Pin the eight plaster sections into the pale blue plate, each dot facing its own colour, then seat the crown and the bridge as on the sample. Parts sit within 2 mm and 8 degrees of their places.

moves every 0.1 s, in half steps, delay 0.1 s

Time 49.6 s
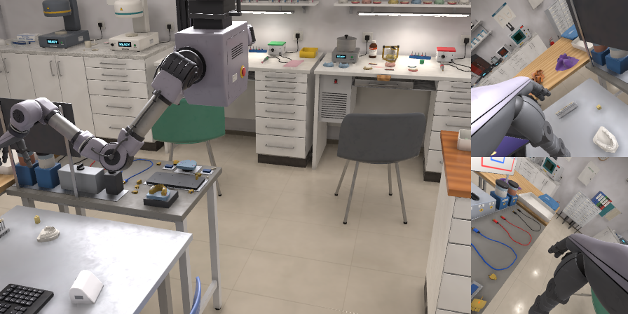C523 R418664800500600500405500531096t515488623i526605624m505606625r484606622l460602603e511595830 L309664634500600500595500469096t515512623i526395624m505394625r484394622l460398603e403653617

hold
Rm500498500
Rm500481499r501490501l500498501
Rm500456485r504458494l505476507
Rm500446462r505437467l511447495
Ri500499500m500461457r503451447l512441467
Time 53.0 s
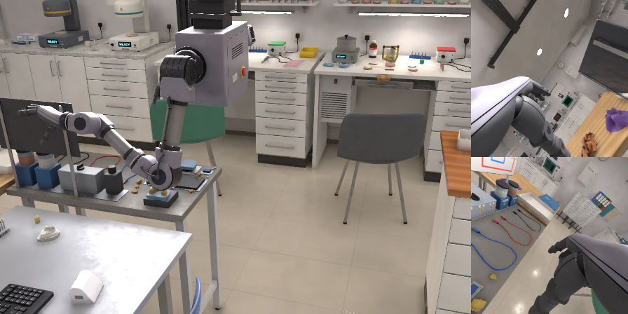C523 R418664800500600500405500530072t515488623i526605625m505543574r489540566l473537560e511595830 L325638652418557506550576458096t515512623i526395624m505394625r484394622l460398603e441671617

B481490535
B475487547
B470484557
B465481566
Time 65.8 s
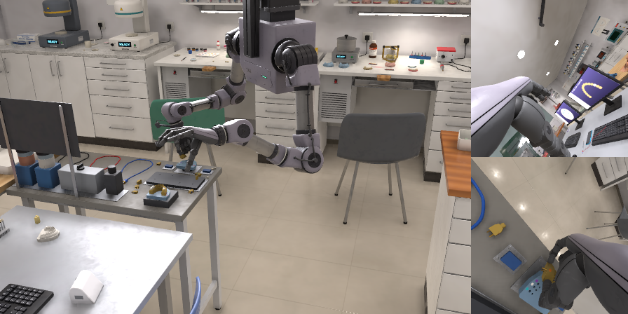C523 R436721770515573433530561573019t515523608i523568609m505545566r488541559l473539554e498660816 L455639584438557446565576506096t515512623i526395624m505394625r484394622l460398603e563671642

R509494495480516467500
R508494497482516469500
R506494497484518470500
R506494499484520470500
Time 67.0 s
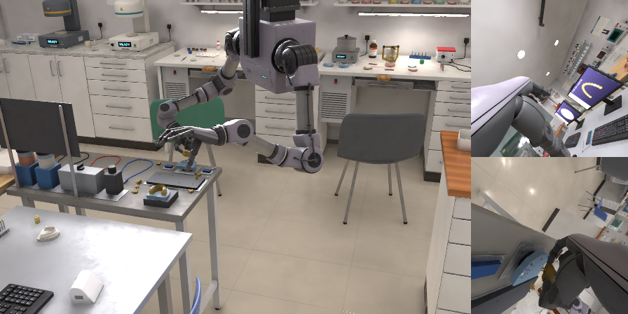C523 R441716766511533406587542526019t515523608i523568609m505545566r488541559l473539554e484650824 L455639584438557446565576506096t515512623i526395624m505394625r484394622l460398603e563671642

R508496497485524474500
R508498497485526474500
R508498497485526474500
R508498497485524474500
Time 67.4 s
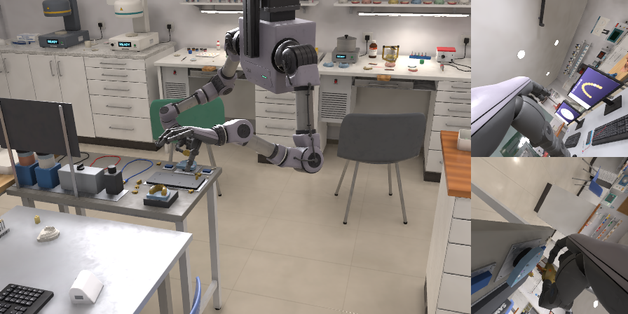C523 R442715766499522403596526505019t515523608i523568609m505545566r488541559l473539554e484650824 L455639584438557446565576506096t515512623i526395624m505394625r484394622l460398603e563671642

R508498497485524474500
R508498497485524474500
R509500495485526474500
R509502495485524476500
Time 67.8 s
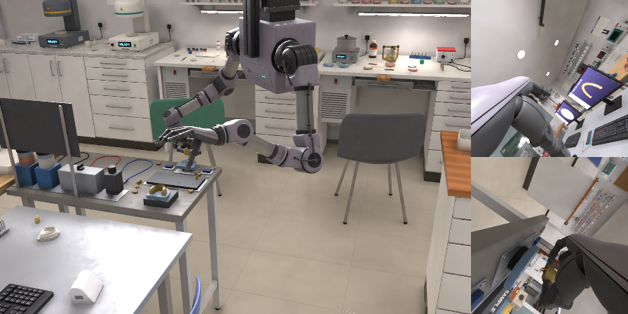C523 R443714765486513402599508486019t515523608i523568609m505545566r488541559l473539554e486651824 L455639584438557446565576506096t515512623i526395624m505394625r484394622l460398603e563671642

R508504497487522478500
R506504497488518482500
R504510499492516487500
R504518499495512489500
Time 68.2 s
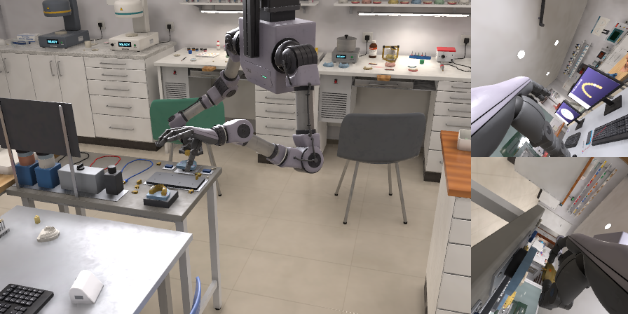C523 R444715764473508404596491472019t515523608i523568609m505545566r488541559l473539554e488653823 L455639584438557446565576506096t515512623i526395624m505394625r484394622l460398603e563671642

R502518498499508494500
hold
hold
hold
hold
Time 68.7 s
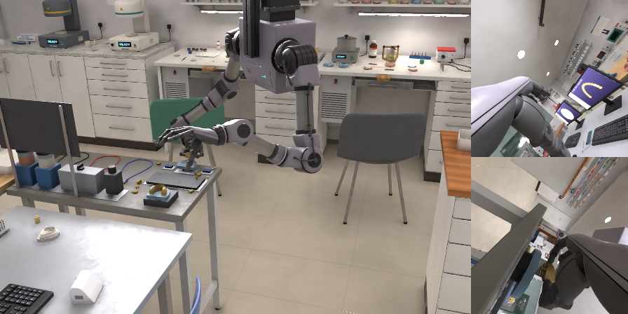C523 R444718764468508405594488468019t515523608i523568609m505545566r488541559l473539554e489655821 L455639584438557446565576506096t515512623i526395624m505394625r484394622l460398603e563671642

R500506500500502498500
R500512500498502498500
R500514500
R500510500498500500500
R498508502
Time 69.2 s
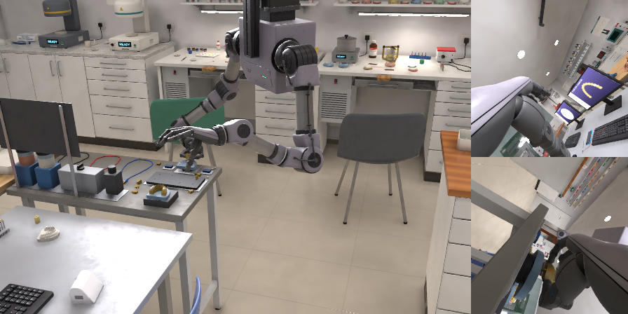C523 R444719764467507406593486467019t515523608i523568609m505545566r488541559l473539554e488656819 L455639584438557446565576506096t515512623i526395624m505394625r484394622l460398603e563671642

R500508500
hold
hold
hold
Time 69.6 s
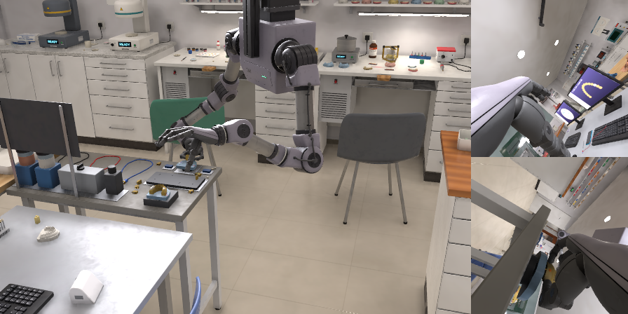C523 R444721764467507406593486467019t515523608i523568609m505545566r488541559l473539554e487657817 L455639584438557446565576506096t515512623i526395624m505394625r484394622l460398603e563671642

R500502500
R500506502
R500508500
R498506500
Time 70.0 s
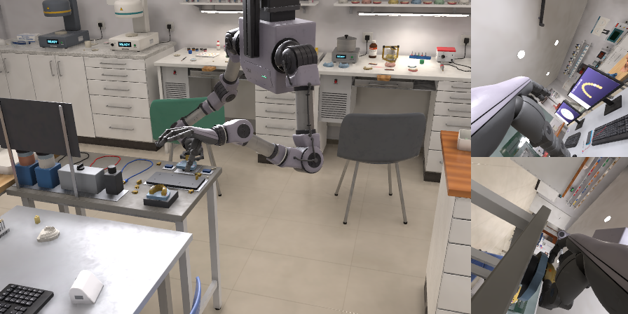C523 R444721764467507406593486467019t515523608i523568609m505545566r488541559l473539554e487657817 L455639584438557446565576506096t515512623i526395624m505394625r484394622l460398603e563671642

R498506500
R500506500
hold
R500502500
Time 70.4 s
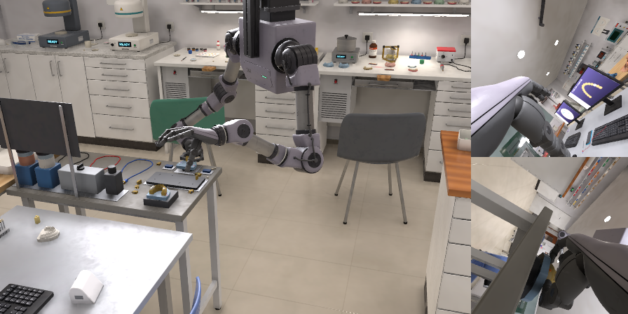C523 R444723764467507406593486467019t515523608i523568609m505545566r488541559l473539554e486658816 L455639584438557446565576506096t515512623i526395624m505394625r484394622l460398603e563671642

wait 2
Rt501501500i500498500
Rt501500500i500499500
Rt500499500i500501500
hold
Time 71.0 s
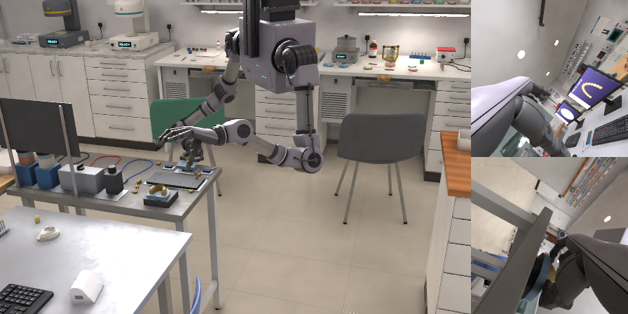C523 R444723764468507406593486467019t515523608i523569610m505545566r488541559l473539554e486658815 L455639584438557446565576506096t515512623i526395624m505394625r484394622l460398603e563671642

Rt500498500i500502500
Rt500498500i500502500
Rt500493501i501507500
Rt501492501i501509500m500499504r500499503l500499503
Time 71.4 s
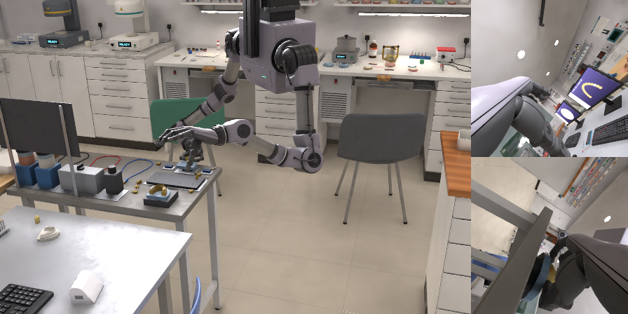C523 R444723764467507406593486467021t514521608i523569609m505545566r488541559l473539554e486658815 L455639584438557446565576506096t515512623i526395624m505394625r484394622l460398603e563671642

Rt501493500i501509500m500499505r500499505l500499504
Rt502496499i501506500m500500506r500499505l500499504
Rt502500499i500502500m500500505r500500504l500500503
Rt501504499i500497500m500500502r500500502l500500501
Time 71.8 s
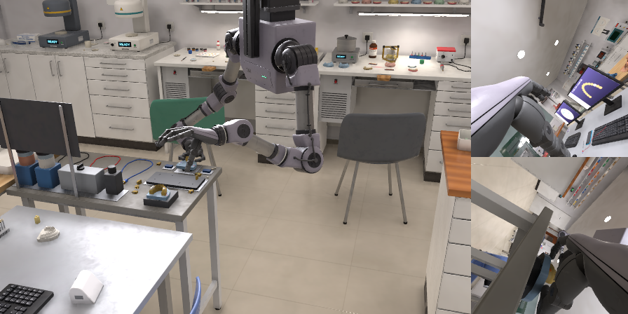C523 R444723764467507406593486467033t514514609i524579609m505544571r489540564l473537558e486658815 L455639584438557446565576506096t515512623i526395624m505394625r484394622l460398603e563671642

Rt501505500i499494500m500500498r500500498l500501498
Rt501504500m500500497
Rt501504500i500496500m500500497r500500497l500500498
R500496500t501502500i500499500m500500497r500500497l500500498
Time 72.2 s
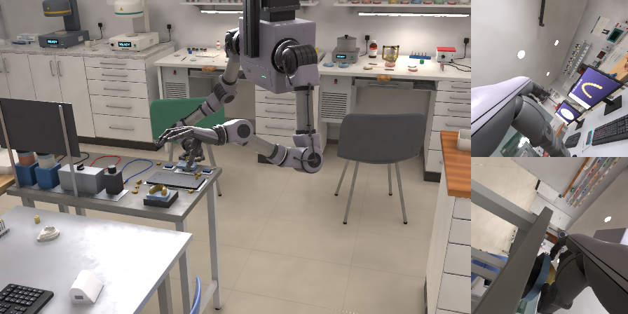C523 R444723764467507406593486467027t515517608i523575609m505544571r489540563l473538557e486658815 L455639584438557446565576506096t515512623i526395624m505394625r484394622l460398603e563671642

R500484500t501500500r500501498
R500468500i500501500m500500499r500501500
R500456502t500498500i500502500m500500505r500500505l500499504
R500444500t500498500r500499505
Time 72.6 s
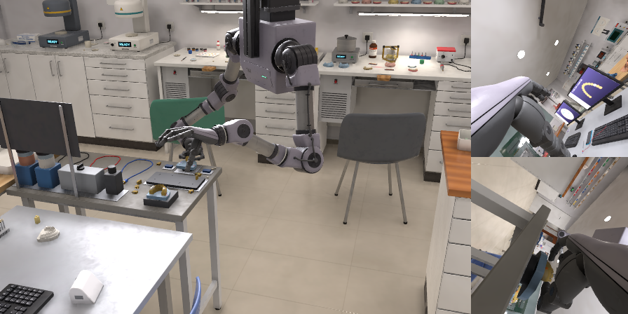C523 R444721764467507406593486467025t515518608i523574609m505544569r489541561l473538555e488656819 L455639584438557446565576506096t515512623i526395624m505394625r484394622l460398603e563671642

R500448500m500500504
R502472500
R502492500
hold
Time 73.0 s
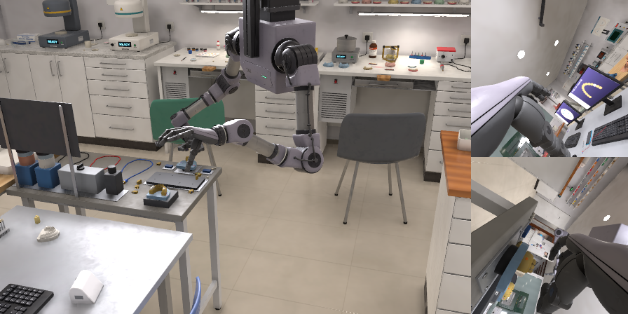C523 R444711764467507406593486467028t515517608i524576609m505544574r489540566l473537559e490650827 L455639584438557447565576506096t515512623i526395624m505394625r484394622l460398603e563671642

hold
R500486500
R500472500
R500464502
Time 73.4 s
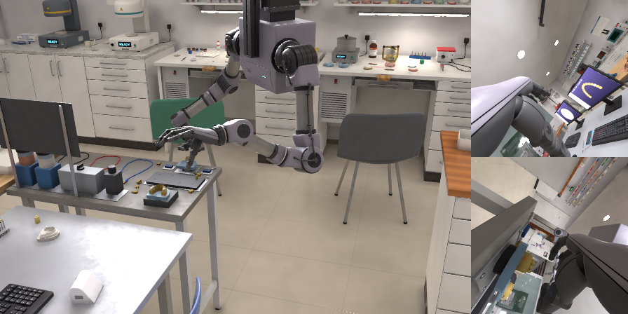C523 R444710764467507406593486467028t515516608i524576609m505544574r489540566l473537559e490649827 L455639584438557446565576506096t515512623i526395624m505394625r484394622l460398603e563671642

R500464502
R500476500
hold
hold
